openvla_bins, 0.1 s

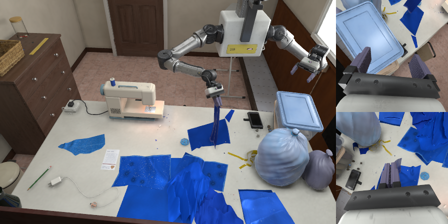R 293 -46 1323, 31 95 -1, -91 30 -30, 2. L 798 -217 1376, -58 80 15, -60 -54 59, 94. Base. Camera 1186, -1 -73 -69

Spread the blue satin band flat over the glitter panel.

120 129 113 127 128 128 0 128 128 128 128 128 128 255 128 128 128
